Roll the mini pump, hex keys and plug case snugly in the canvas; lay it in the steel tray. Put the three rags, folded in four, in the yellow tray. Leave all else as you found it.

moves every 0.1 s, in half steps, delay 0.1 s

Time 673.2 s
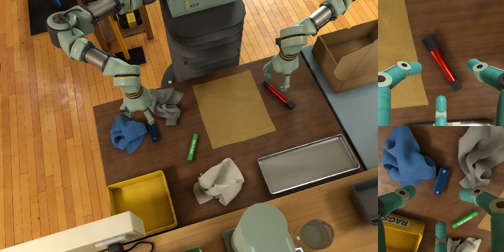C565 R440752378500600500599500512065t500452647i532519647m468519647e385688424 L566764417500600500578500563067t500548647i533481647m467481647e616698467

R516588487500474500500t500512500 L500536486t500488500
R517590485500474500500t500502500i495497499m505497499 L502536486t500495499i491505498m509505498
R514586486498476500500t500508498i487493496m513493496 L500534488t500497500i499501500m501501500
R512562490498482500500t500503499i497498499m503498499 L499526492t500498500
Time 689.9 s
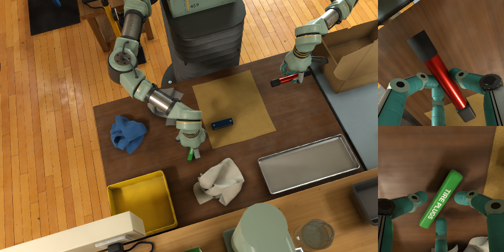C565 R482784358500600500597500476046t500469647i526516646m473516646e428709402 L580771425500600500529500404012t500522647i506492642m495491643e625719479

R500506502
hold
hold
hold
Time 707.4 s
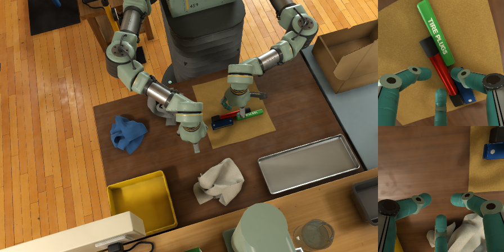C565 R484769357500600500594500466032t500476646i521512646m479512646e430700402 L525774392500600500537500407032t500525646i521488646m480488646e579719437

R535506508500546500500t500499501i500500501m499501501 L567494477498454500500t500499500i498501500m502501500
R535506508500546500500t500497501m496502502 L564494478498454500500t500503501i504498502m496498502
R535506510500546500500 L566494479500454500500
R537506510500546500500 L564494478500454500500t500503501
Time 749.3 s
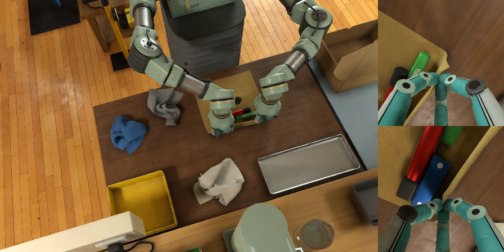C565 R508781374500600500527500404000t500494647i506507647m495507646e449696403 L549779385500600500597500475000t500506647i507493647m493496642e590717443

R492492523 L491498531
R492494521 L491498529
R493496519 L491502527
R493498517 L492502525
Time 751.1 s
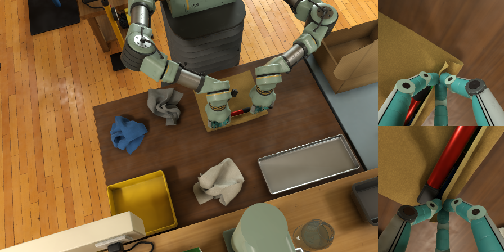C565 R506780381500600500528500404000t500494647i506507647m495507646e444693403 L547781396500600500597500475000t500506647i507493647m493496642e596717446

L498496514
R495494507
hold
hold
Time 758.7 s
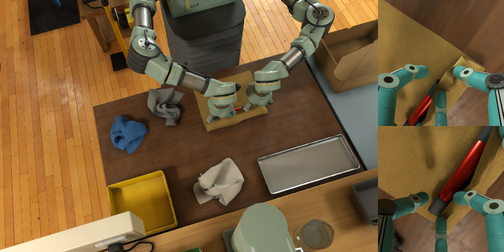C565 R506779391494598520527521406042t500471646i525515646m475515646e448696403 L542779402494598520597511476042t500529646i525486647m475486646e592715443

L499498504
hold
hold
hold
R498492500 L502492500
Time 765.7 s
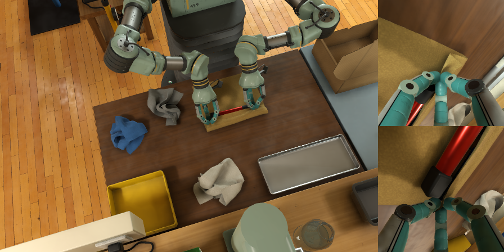C565 R498782385516582445522442421003t500490648i507507648m492505648e431695403 L543783400515582445595472484000t500507648i507495649m493496649e601723450

Rt500507497i494493496m509495495 Lt500480487i473517480m526515480
Rt500516492i484487487m520489486 Lt500474483i466520472m532518472
Rt500524486i474481477m529483475 Li469519473
Rt500525484i472481474m532482472
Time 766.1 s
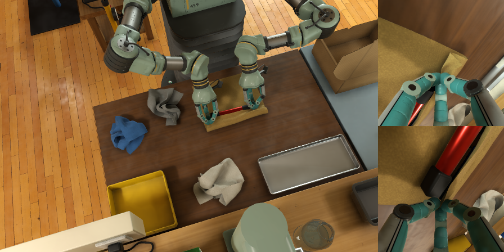C565 R497782385516582445522442421000t500491647i504505648m493504649e431695403 L543783400515582445595472484000t500505647i504497648m495497649e601723450

hold
Rm531482473 L500496502
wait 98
R500492502 L499492504
R499488504 L499486504
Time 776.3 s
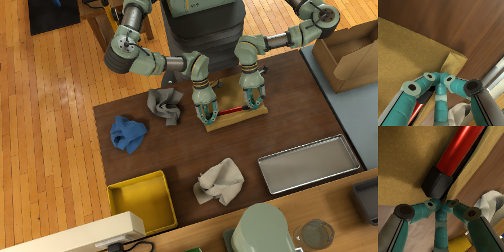C565 R497782385516582445522443421000t500492647i503505648m494504649e431695403 L543783400515582445595472484000t500505647i504496649m495497649e601723450

R499482504 L501480506
R499482506 L501480506
R497484508 L499484508
R496490512 L498490512
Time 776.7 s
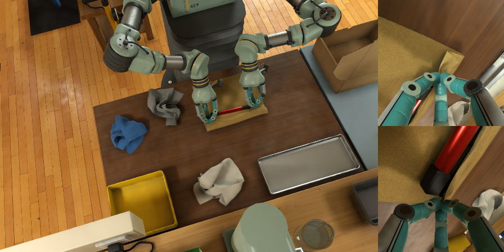C565 R497780385516582445523443421000t500492647i503505648m494504649e431694403 L543781401515582445595472484000t500505647i504496649m495497649e601721450

R493494515 L496492513
R493496515 L495494515
R493496517 L495496515
R495496515 L495496515t500499499i500502498m501501498
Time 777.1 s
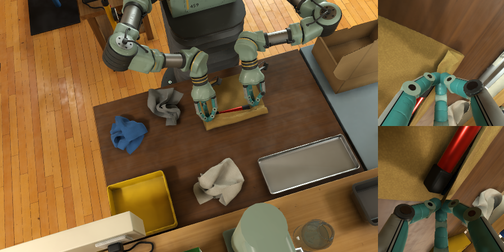C565 R497779387516582445522443421000t500492647i503505648m494504649e430693404 L543780403515582445595472484000t500505647i504496649m495497649e601720450

Lt500500499
R499498508 Li500502498m501501498
L499498504t500497498i497504497m504503497
Lt500495497i494505496m506504496
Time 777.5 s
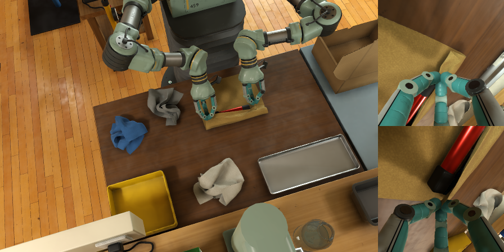C565 R496779388516582445522443421000t500492647i503505648m494504649e430693404 L542780404515582445595472484000t500508648i507496648m493496648e601720450

Lt500494497i494505496m507505496
hold
Lm506504496
L500496498504500501500t500501499i500501498m501501498
L503496494510500502500t500512500i510496499m491495499
L504496490514500502500t500519500i516492499m484491499
L504496490515500505500t500516500i515492500
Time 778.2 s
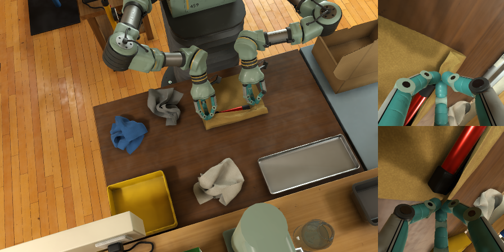C565 R496779388516582445522443421000t500492647i503505648m494504649e430693404 L543780403515583447595472484008t500513647i510495646m490495647e601720450

L502496490515500505500
L502494490515500505500i504497500
L502494490515500505500m499499500
L502494490515500505500
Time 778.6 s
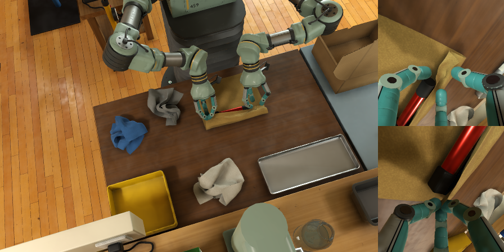C565 R496779388516582445522443421000t500492647i503505648m494504649e430693404 L543780402513588454595476481035t500526647i522488647m478488647e601718450

L502494488515500505500t500499500i499500500m501500500
L504496488515500505500
L504496488515500505500
L504496490517500505500
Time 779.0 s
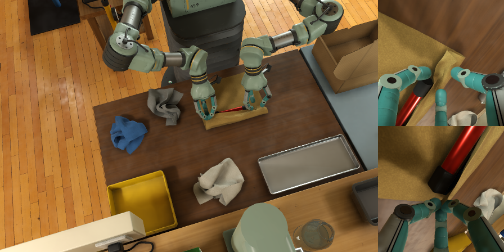C565 R496779388516582445522443421000t500492647i503505648m494504649e430693404 L543779400511592462596480480034t500525647i522488647m478488647e601717450

L504494490515500505500
L502494490515500505500
L501496494512500504500
hold
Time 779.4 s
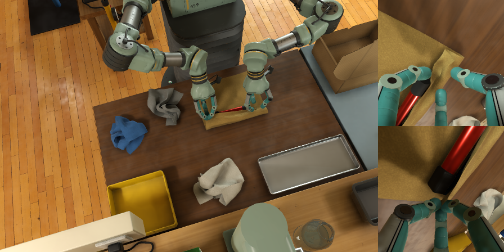C565 R496779388516582445522443421000t500492647i503505648m494504649e430693404 L544779398509595470596484478034t500525647i521488647m478488647e600716449

L500498500
hold
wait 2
L500498500498500500500t500508500i507496500m493496500
L500500498
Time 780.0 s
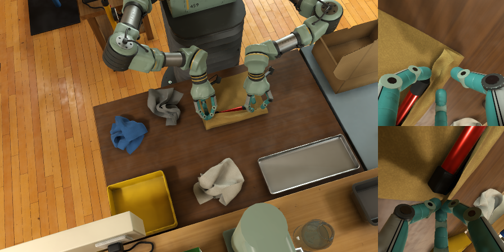C565 R496779388516582445522443421000t500492647i503505648m494504649e430693404 L544779398508596472596485478034t500525647i521488647m478488647e600716449

L500502498
L503502496496500499500
L501502496
L501502496496500499500
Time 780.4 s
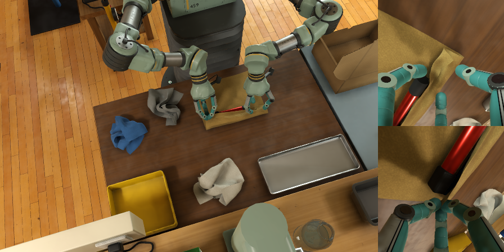C565 R496779388516582445522443421000t500492647i503505648m494504649e430693404 L544780397508595471596485478049t500533647i528484647m472484647e600716449

L500502498
L500502498496500499500
L500504498
L500506500
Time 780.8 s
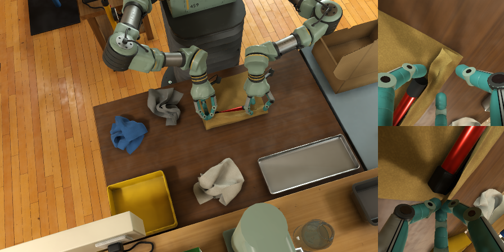C565 R496779388516582445522443421000t500492647i503505648m494504649e430693404 L544780397508595470596484478049t500533647i528484647m471484647e600717449

L500506502500500500500
L500506502
L500506502
L500506502502500500500
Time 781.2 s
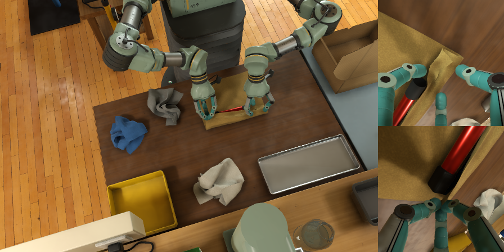C565 R496779388516582445522443421000t500492647i503505648m494504649e430693404 L544782396508595469596484478049t500533647i528484647m471484647e600718449

L500504502
hold
hold
L499500504494500497500t500496500i496502500m504502500
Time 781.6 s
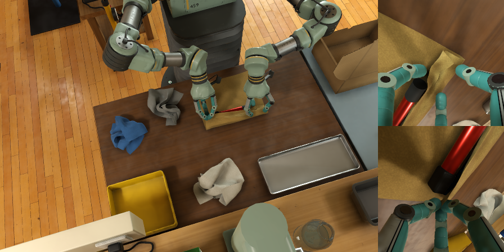C565 R496779388516582445522443421000t500492647i503505648m494504649e430693404 L544783396508595470596485478049t500533647i528484647m471484646e600719449

L499500506487500496500t500488500i490506500m510505500
L499500508483500493500t500488500i490506500m510506500
L498500510481500495500t500489500i490505500m511506500
L498502510481500495500t500502500i495503500m505502500
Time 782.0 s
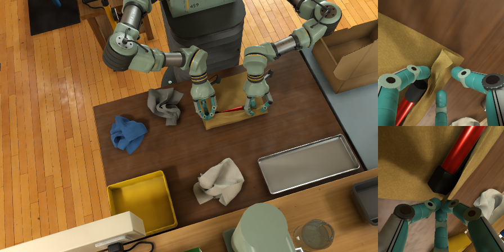C565 R496779388516582445522443421000t500492647i503505648m494504649e430693404 L544782396510593465596482479033t500524647i521488647m477487647e600719450

L498502510479500494500i497502500m505502500
L499502508479500492500t500491496i491506495m510504495
L497502508479500492500t500482494i484509491m517508491
L497502508479500492500t500481493i483510490m518509490
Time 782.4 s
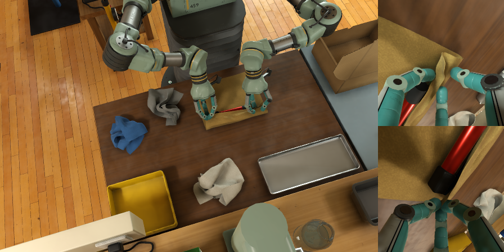C565 R496779388516582445522443421000t500492647i503505648m494504649e430693404 L544783397512588455595477481023t500522646i515492646m483492646e601721450

L497500508481500495500t500490496i490506494m511505494
Lt500496499i494503498m505502498
L499498504492500499500t500499501i498501500m502499501
L499498504t500501501i500500501m499498502
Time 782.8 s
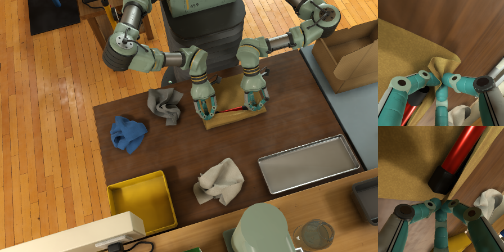C565 R496779388516582445522443421000t500492647i503505648m494504649e430693404 L544783398515583446595472484002t500510643i508496642m492497641e601723451

Lt500501501i501499501m499498502
Lt500502501i501499501m498498501
Lt500504502i505497503m495496503
hold
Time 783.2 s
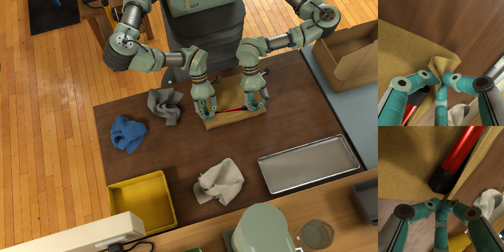C565 R496779388516582445522443421000t500492647i503505648m494504649e430693404 L544783398515582445595472484005t500511644i509495644m490495644e601723451

hold
hold
hold
hold
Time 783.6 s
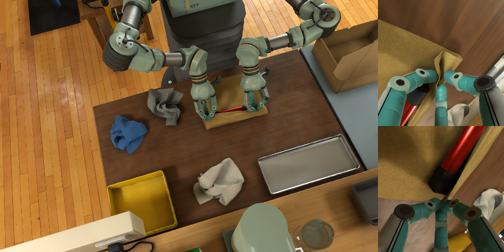C565 R496779388516582445522443421000t500492647i503505648m494504649e430693404 L544783398515582445595472484014t500514646i513493646m486493646e601723451

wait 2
L499500504
L499502506
L499504508
L499506508
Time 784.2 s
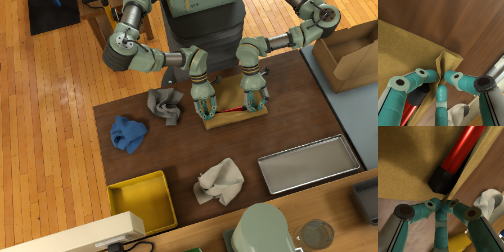C565 R496779388516582445522443421000t500492647i503505648m494504649e430693404 L544783398515582445595472484015t500514646i513493646m485493646e601723451

hold
L499506506
hold
hold
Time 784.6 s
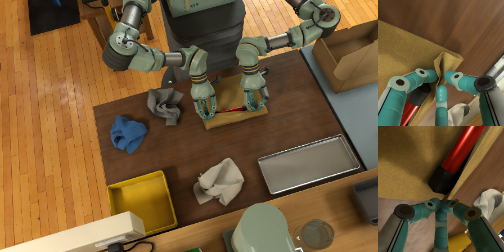C565 R496779388516582445522443421000t500492647i503505648m494504649e430693404 L544783399516582444595471484015t500514646i513493646m485493646e601723451

hold
hold
Lt500499500i498501499m503500499
Lt500492497i489506494m512505494
Lt500485492i480511487m521511487
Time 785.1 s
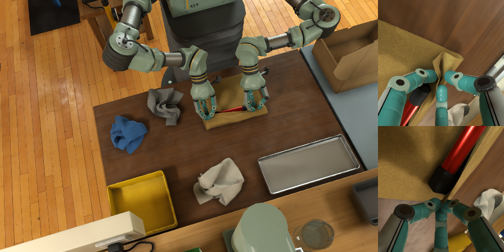C565 R496779388516582445522443421000t500492647i503505648m494504649e430693404 L544783399516582444594471484014t500514646i512493646m485493646e601723451

Lt500480488i476514482m525513482
Lt500484491i480511485m520510486
Lm518509487
hold
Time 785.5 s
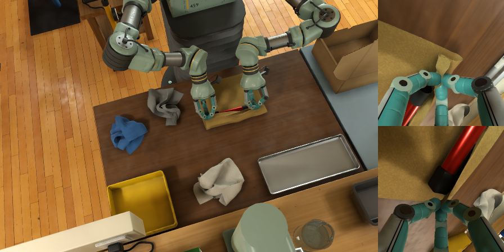C565 R496779389516582445522443421000t500492647i503505648m494504649e430693404 L544783399516582445594471484000t500507643i507497643m494498642e601723451

Lm518509487
hold
Li480512485
hold
hold
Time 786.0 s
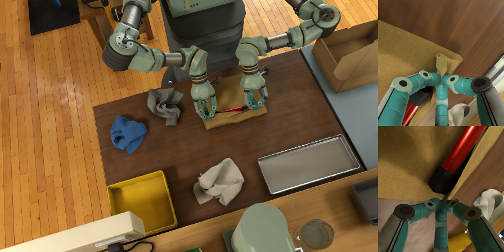C565 R496779388516582445522443421000t500492647i503505648m494504649e430693404 L544783399516582445594471484000t500507643i507496643m494498642e601723451

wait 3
L499502506
L499498508
L498494510
L498490512
L496488512500500500500t500485491
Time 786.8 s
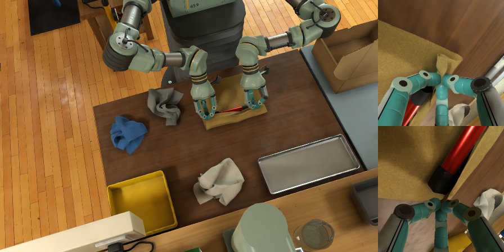C565 R496779388516582445522443421000t500492647i503505648m494504649e430693404 L544783399516582445595471484000t500507643i507496643m494498642e601723451

L496484510
L496484510t500490495i485508491m512505493
L496484510t500496499i493504497m505501498
L496486512
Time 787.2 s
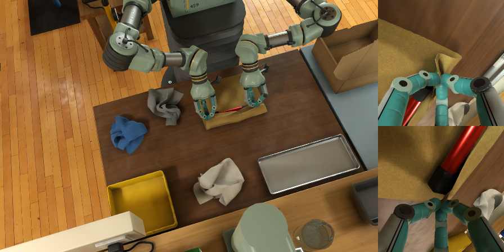C565 R496779388516582445522443421000t500492647i503505648m494504649e430693404 L543781401516582445594471484000t500507643i507496643m494498642e601722451

L496488513i492505496m506502497
L495490515t500495497i491505495m507502497
L495492517
L497492518
